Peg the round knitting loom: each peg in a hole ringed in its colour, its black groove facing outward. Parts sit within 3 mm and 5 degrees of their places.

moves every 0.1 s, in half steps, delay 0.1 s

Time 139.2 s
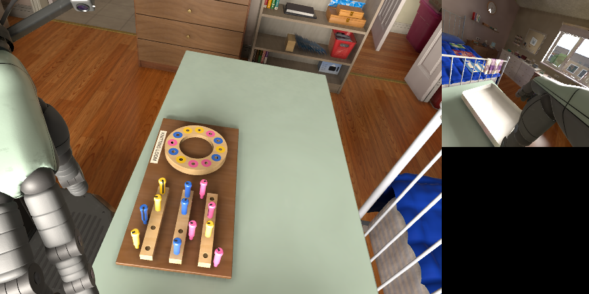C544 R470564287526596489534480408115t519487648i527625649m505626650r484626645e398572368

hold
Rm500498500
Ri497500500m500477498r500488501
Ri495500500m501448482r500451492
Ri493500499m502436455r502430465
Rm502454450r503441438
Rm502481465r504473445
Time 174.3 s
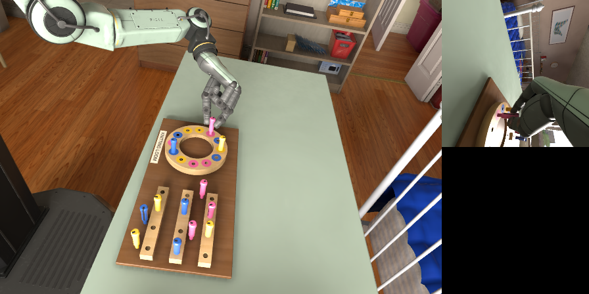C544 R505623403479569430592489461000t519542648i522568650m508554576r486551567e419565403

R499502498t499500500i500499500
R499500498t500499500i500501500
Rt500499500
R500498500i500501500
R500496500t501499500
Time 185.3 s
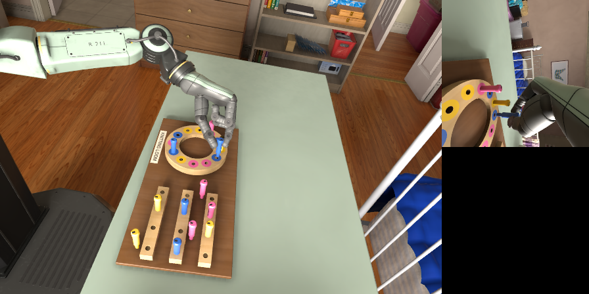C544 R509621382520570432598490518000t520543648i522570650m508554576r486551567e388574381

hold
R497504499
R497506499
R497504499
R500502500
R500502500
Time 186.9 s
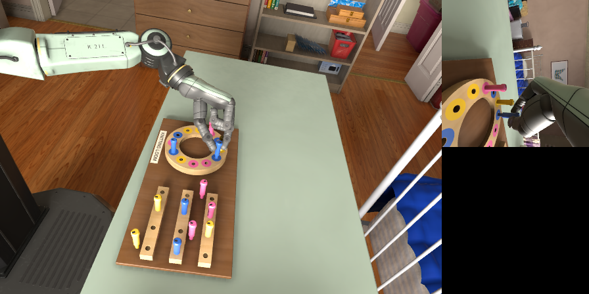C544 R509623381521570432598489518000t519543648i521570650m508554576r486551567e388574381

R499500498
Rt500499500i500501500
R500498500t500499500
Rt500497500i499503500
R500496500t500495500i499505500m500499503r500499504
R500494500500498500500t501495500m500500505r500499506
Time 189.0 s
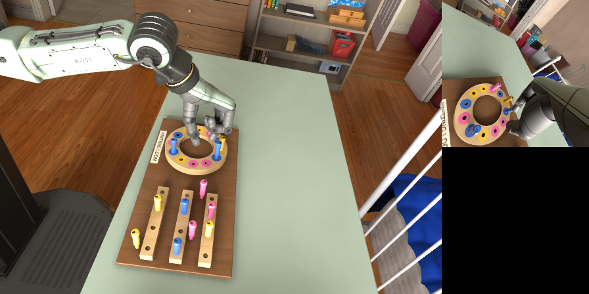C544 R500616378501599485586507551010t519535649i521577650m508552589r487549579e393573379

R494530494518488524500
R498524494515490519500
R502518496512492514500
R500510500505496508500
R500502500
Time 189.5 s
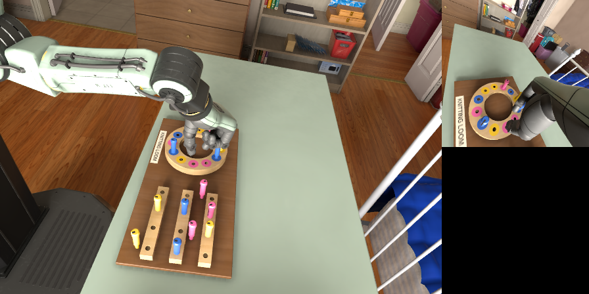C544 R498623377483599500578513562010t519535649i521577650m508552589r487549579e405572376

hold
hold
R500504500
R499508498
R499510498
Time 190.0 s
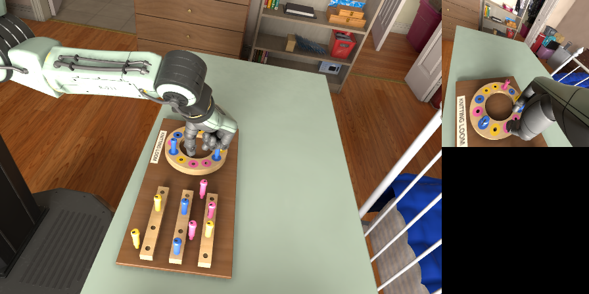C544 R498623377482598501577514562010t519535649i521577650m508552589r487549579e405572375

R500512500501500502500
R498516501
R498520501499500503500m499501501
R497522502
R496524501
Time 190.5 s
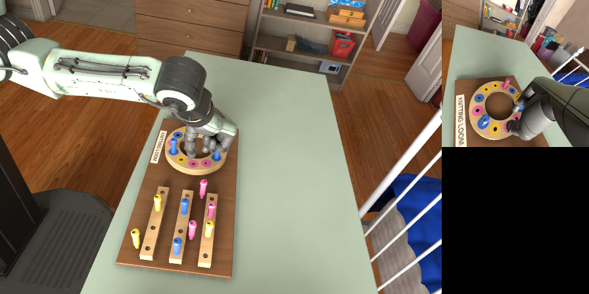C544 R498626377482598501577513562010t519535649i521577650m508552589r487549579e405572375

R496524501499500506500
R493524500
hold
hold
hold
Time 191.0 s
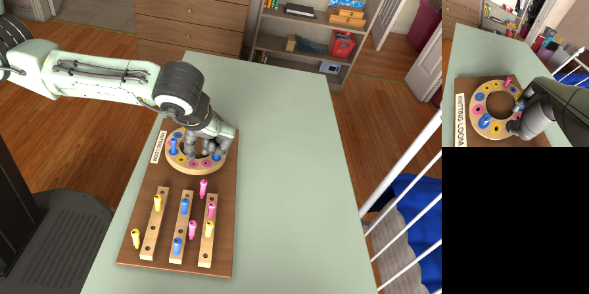C544 R498627377483599501577512562010t519535649i521577650m507552589r487549579e405572376

R497508499m501501501
R499498498498498504500
R499492496494492499500
R498488489492486491500
R494486480488480486500m500499500
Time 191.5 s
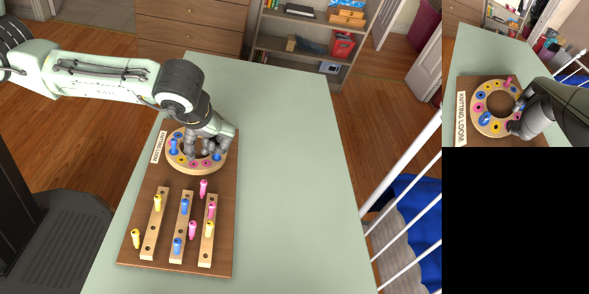C544 R498626376487599497574512566011t519535649i521577650m508553590r487549579e404572376

R490484471486476483500
R490484466486476478500m499499499
R490486463487476477500
R490486463490474478500
R489488462490474478500
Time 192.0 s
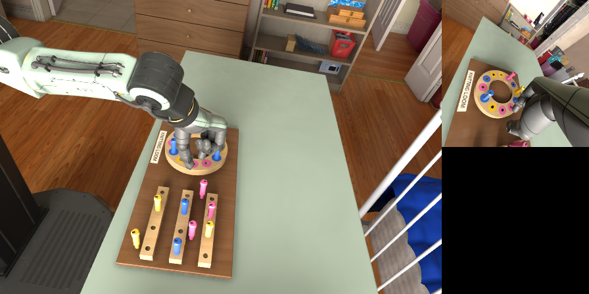C544 R497622367507599485560508579010t519535649i521577650m508552590r487549579e398573376

R491488461489476476500
R489490462491476475500
R489492462494476476500
R490494459494478476500
R490496459494478476500
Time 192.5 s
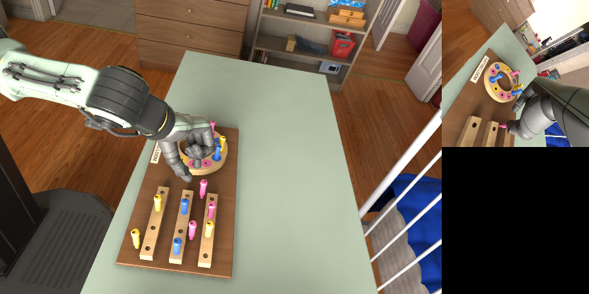C544 R495619355537591483539501592010t519535649i521577650m508552590r487549579e392573377

R490498459496478476500
R490498459498478475500
R492500458498478475500
R492504458498478475500
R492506462501478476500
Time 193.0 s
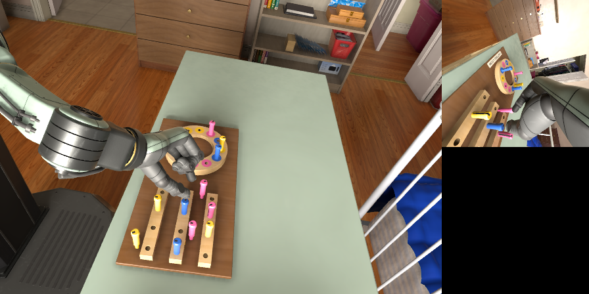C544 R493618344561578492518496598010t519535649i521577650m508552590r487549579e393573375

R493506471501482480500
R495506482500486486500
R499506491500492493500
R501502497
hold
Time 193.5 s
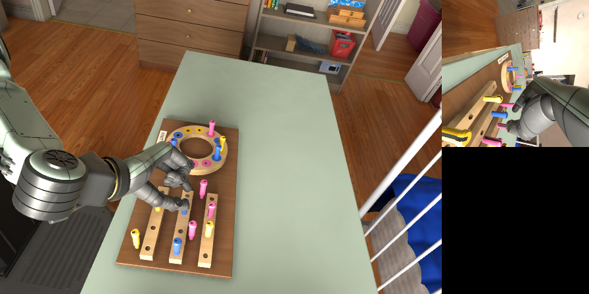C544 R492619339571570500506493600010t519535649i521577650m508552590r487549579e395573371

hold
R500508500
R500516500
R500526500
R500532500
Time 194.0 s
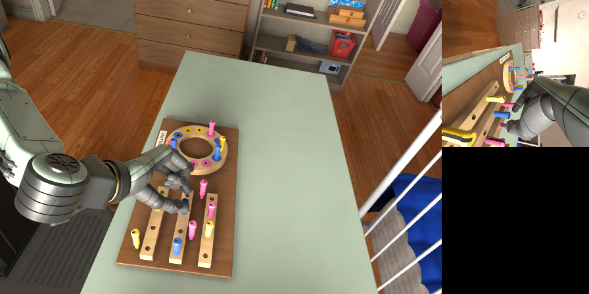C544 R492622339571571500506494600010t519535649i521577650m508552590r487549579e396573371

R500526500
R500516500
R498508501
hold
hold
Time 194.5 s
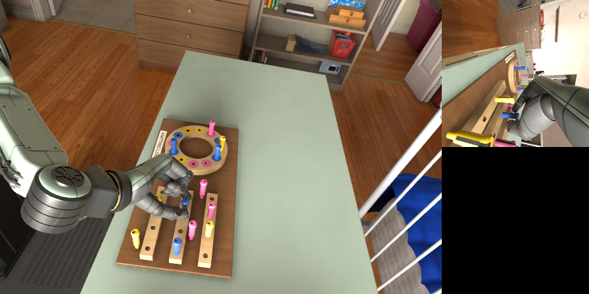C544 R492626339571571500507494600010t519535649i521577650m508552590r487549579e396573371

hold
Rt500505499i500497500
Rt500506499i500496500
Rt500506500i500496500
Ri500495500
Rt500503500i500495500
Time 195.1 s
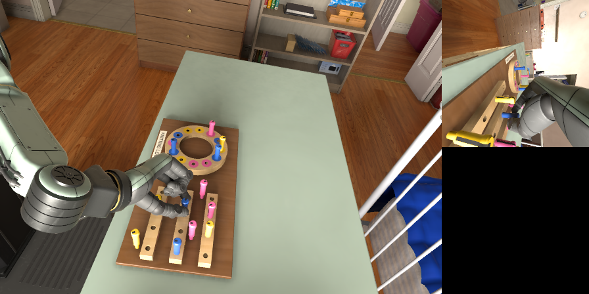C544 R492626339571571500507494600001t519542649i521572650m507552589r487549579e396573371

Rt500505500i500495500
Rt500502499i500498499
Rt501506498i501495498m500500498r500500499
Rt501509497i501491497m501500496r500500496
Rt501510497i501490497
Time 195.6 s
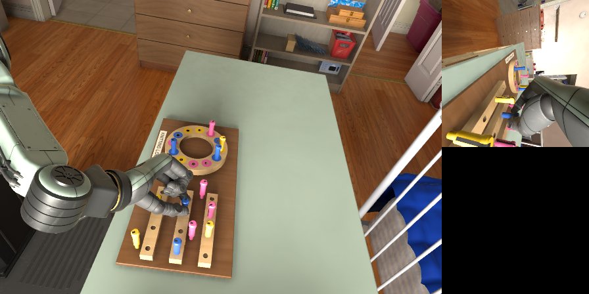C544 R492626339571571500507494600000t519543648i521570650m508552588r487549578e396573371

R500496500t501510497m500500496r500500497
R499490498m500500496r500500497
R501476502500502500500m500500496r500500497
R503462508500504500500m500500496r500501497
R506452524500510500500m500500496r500501497
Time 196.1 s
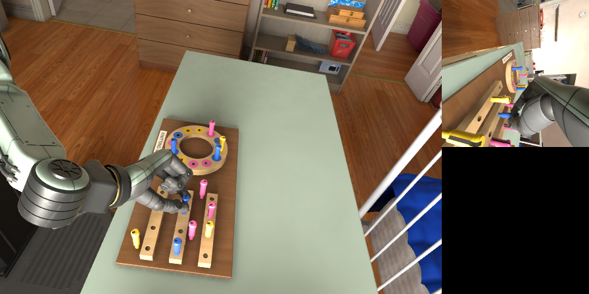C544 R492622340571571499508494600000t519543648i521569650m508553582r487549573e395573371

R515446548502518499500
R520450571502522499500m500500497r500501497
R525458586501524497500
R525470589501524497500i502490497m500501498r500501498
R524480585501522497500
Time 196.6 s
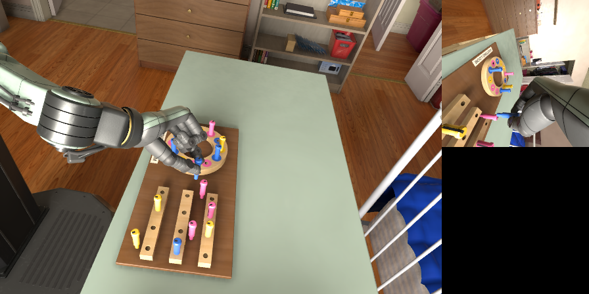C544 R497610356569571486526494596000t519543648i521569650m508553577r486551569e385574382

R524488580502520496500
R521494577503520498500
R521500572502520499500
R521504572501518497500
R521508572501518497500
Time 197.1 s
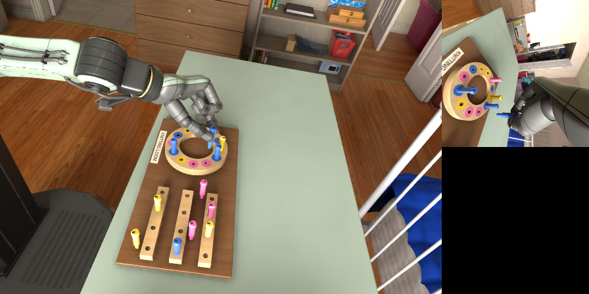C544 R504607377565571472546493589000t519543648i522569650m508554577r486551568e373573384

R522510570502518499500
R519514562502518499500
R517518556501518497500
R515522548501518497500
R508530531502520499500
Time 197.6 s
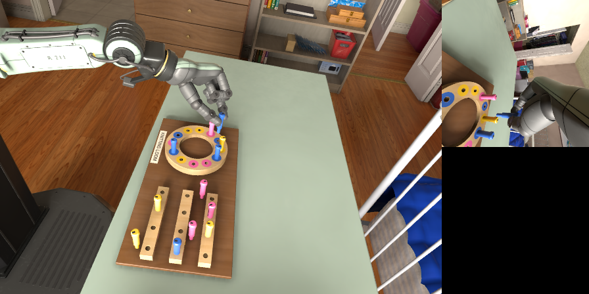C544 R509611393559570461561492579000t519543648i522569650m508554577r486551568e373573379

R505536516502522499500
R503536508503522498500
R502530503502520499500
R501520502501512497500
R501512502t502510498m500500499r500501499
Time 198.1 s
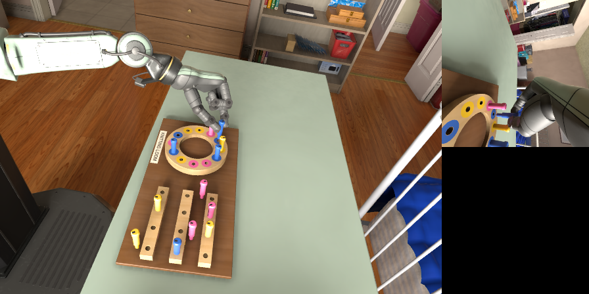C544 R510620396552570451576490565000t519543648i522569650m508554577r486551568e377573377

hold
hold
hold
R498502501500502500500
R498504501499504498500
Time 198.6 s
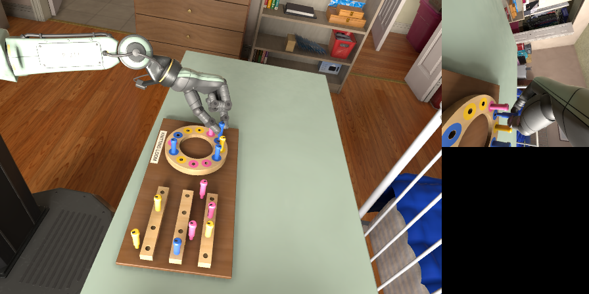C544 R510621397552570451576489564000t520544649i522569650m508554576r486552567e377573377

R498506501
hold
R499504498
R499504498
R500506500
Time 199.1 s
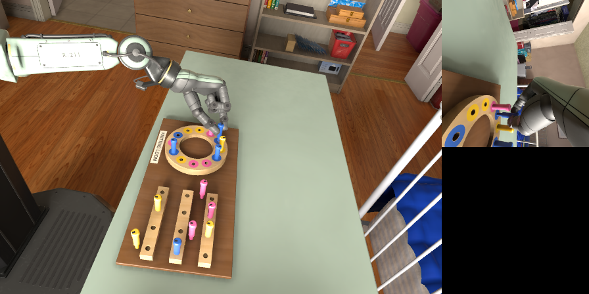C544 R509622397551569450577489563000t520544649i522569650m508554576r486552567e377573377

R500510500
hold
Rt503510497
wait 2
Rt502505499i501495499
R499502498t500499500i500499500
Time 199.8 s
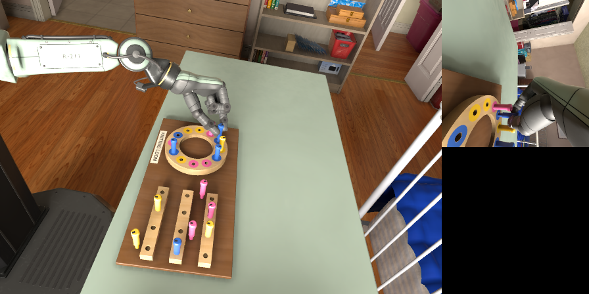C544 R509623397552569450576489563000t519544649i522570650m508554576r486552567e377573377

R499500498i500501500
Rt500499500
R500498500t500499500
R500496500i500501500
R503496501t500495500i499505500m500500501r500500501
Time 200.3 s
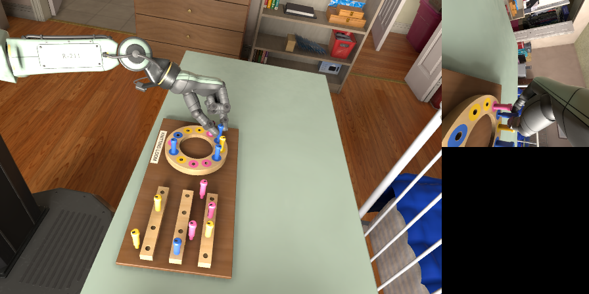C544 R509623397551569450577489563002t519541649i522572651m508554576r486552567e377573377

R503494501501500502500t501494499i499507499m500500502r500498505
R502484499504496507500t501495500i499505500m500499509r500499506
R502474496508490512500i499501500m500499506r500499506
R500472493508486516500t500499500m500497506r500499506
R499476491509484518500m500498505r500498505
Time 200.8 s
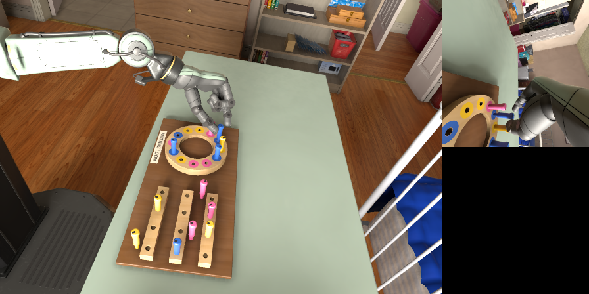C544 R509618396549576456573492568010t519535649i521577650m508552583r487550575e378573378

R498480489512482518500r500498505
R497482488513480523500
R496484486511480524500m500501502
R495490484511480524500
R496494483510482527500m500501501
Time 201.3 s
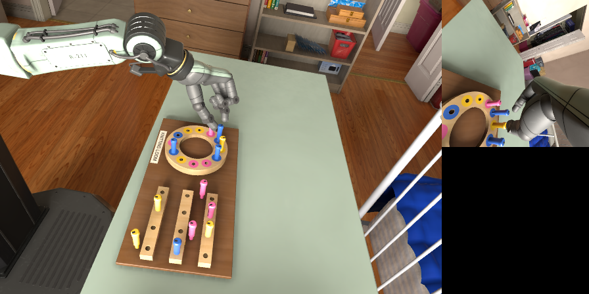C544 R508614394540587472561497579009t519535649i521577650m508551588r487548580e383573380

R497496485509482528500m499501501
R497498485509482528500
R496502486509482528500
R496504486506482527500
R497508485504482528500
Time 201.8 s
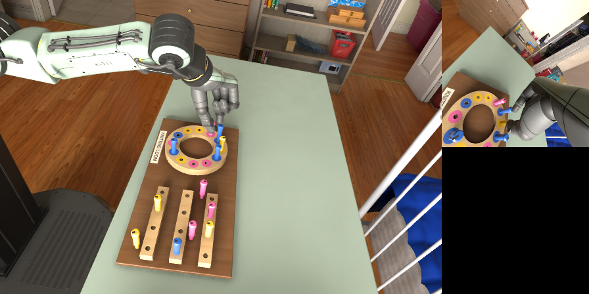C544 R506614390521597486546503589010t519535649i521577650m508552589r487548580e399573379

R497514485504484528500
R498520487501484528500
R498524489501484528500
R499526491501484528500
R501526494499486524500
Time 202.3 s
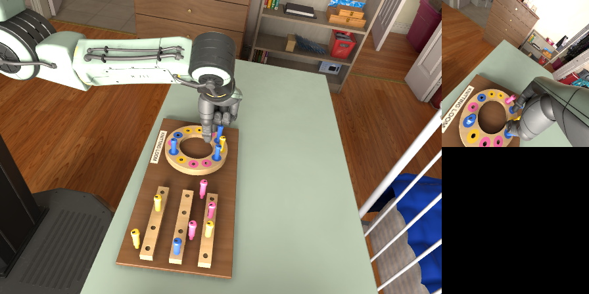C544 R504620387495599490527511596010t519535649i521577650m508552589r487548580e419568375

R503522498499488520500
R502514499500492514500
R500504500
hold
R498500501
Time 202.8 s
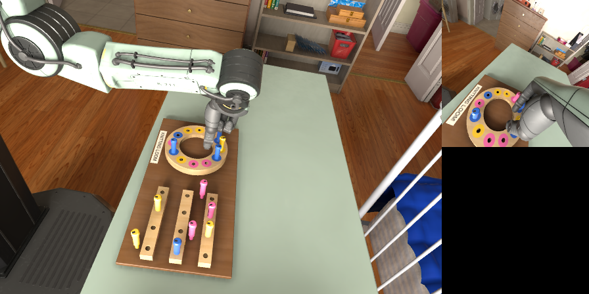C544 R504623386485598489519514597010t519535649i521577650m508552589r487548580e427565374

hold
hold
R500504500
R500508500
R499512498
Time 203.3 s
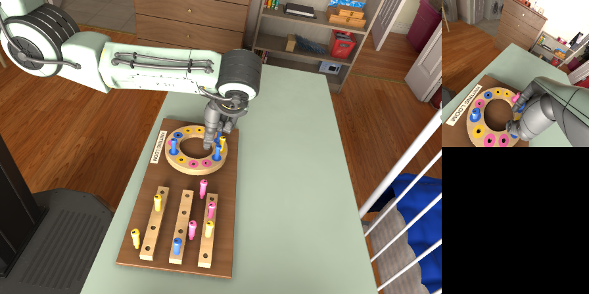C544 R504624386485598489519514597010t519535649i521577650m508552589r487548580e427565374

R499512498
R497516499m500501501
R498520501
R498522501497500502500
R497524499
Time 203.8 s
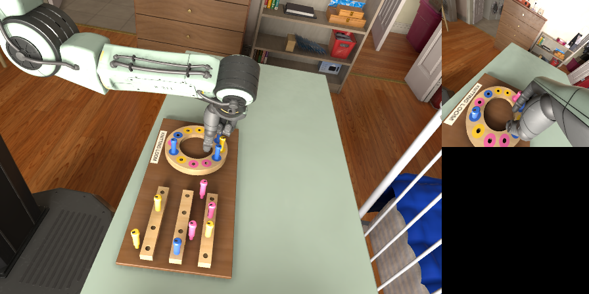C544 R504626386486598490519513597010t519535649i521577650m508552589r487548580e426565374

R494524499m501501501
R494524499496500505500
hold
hold
hold
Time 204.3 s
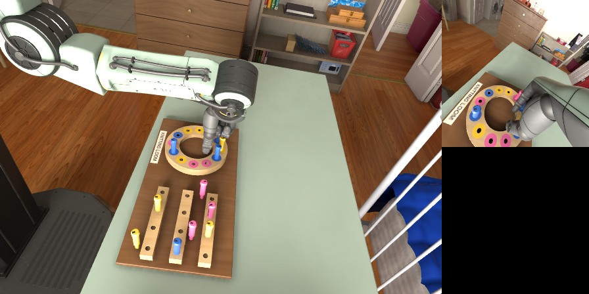C544 R504627387486599490519512597010t519535649i521577650m509552590r487548580e426565374

R499508498495500503500m499501501
R501498497497500502500
R500486493497500495500
R497476485497500485500
R492470474499498477500m500500499
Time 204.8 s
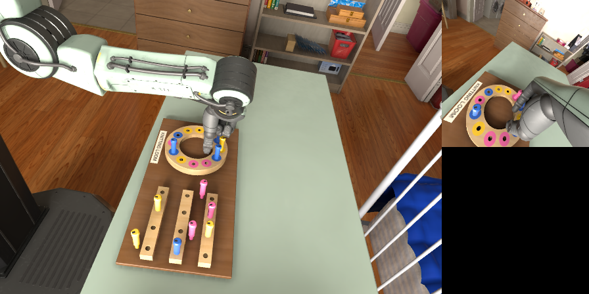C544 R504626385490599489519512597010t519535649i521577650m508553591r487548580e425566374

R489468462499496469500
R490472456500498467500
R492478455501498468500m500499500
R492486455501498468500
R491494453500498467500
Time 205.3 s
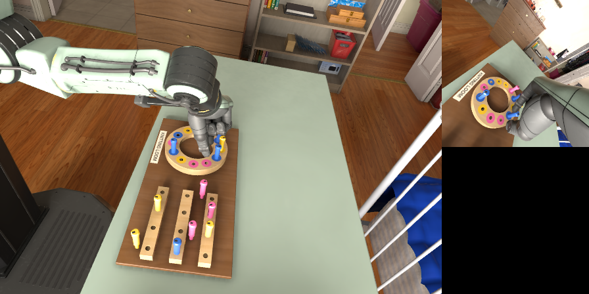C544 R503618374520598490520506598010t519535649i521576650m508553590r487548580e410571374

R491500453500500467500
R492502455500500467500
R492506455498500468500
R492508455498502468500
R493510457500502467500
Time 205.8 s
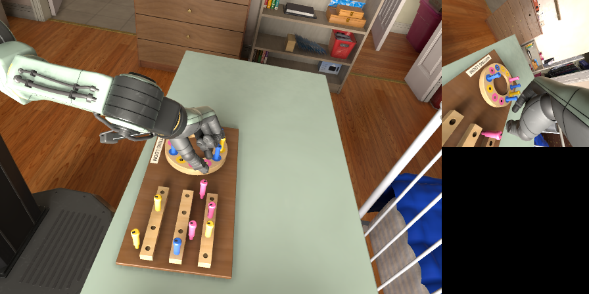C544 R502618360552585490521498598010t519535649i521576650m508552590r487548580e395573376

R493512459500502467500
R495510470499502472500
R495508482499502479500
hold
hold
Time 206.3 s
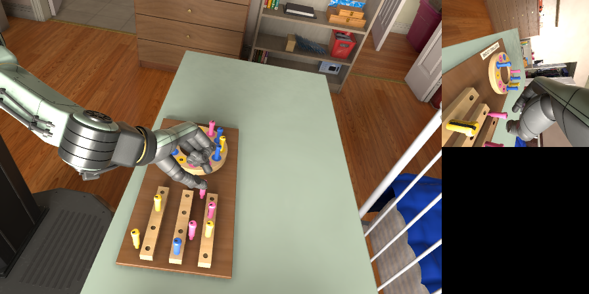C544 R501619353570571489521494598010t519535649i521576650m508552590r487548580e389574379

R500500500500500500500
hold
R500502500
R500508500
R500514500
